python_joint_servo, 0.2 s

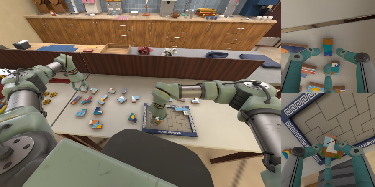R joints 86 10 -102 110 -127 96 28, 384 28 59, 1 0 -100, -71 -70 0, 30, tips 0 -22 146, 20 12 146, -20 12 146. L joints 73 67 -83 51 -118 95 -9, 466 648 44, 1 0 -100, 82 58 0, 46, tips 0 31 147, 27 -15 147, -27 -16 147. Torso joints 356. Base. Head 19 48. Camera 101 29 588, 63 21 -75, 32 -95 0
right.servo_j([1.506, 0.168, -1.774, 1.923, -2.221, 1.668, 0.491])
right.gripper.move(0.030)
right.move_thumb(0.000, -0.022, 0.146)
right.move_index(0.020, 0.012, 0.146)
right.move_middle(-0.020, 0.012, 0.146)
left.servo_j([1.281, 1.163, -1.444, 0.884, -2.064, 1.652, -0.165])
left.gripper.move(0.046)
left.move_thumb(0.000, 0.031, 0.147)
left.move_index(0.027, -0.015, 0.147)
left.move_middle(-0.027, -0.016, 0.147)
torso.move(0.356)
base.move(0.000, 0.000, 0.000)
head.move(0.328, 0.840)

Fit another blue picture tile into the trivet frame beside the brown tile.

right.servo_j([1.569, 0.336, -1.849, 1.921, -2.131, 1.561, 0.042])
right.gripper.move(0.015)
right.move_thumb(0.000, -0.010, 0.141)
right.move_index(0.006, 0.002, 0.139)
right.move_middle(-0.007, 0.004, 0.140)
left.servo_j([1.280, 1.161, -1.443, 0.882, -2.064, 1.650, -0.166])
left.move_index(0.028, -0.016, 0.147)
left.move_middle(-0.028, -0.016, 0.147)
head.move(0.327, 0.839)
